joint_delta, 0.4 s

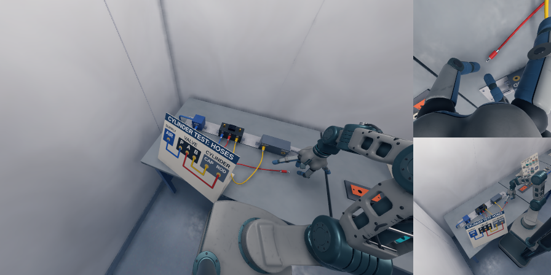R joints 74 -71 13 123 0 44 -8, 425 -174 896, 0 0 -100, 100 9 0, 19, tips 0 -19 157, 124 0 138, 0 19 157, -124 0 138. Torso joints 580. Base. Camera 11 185 1544, 57 18 -80, 30 -96 0

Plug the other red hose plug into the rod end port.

R472490559516500424521501t500500500i501500499m500500500r500500500 B500500500
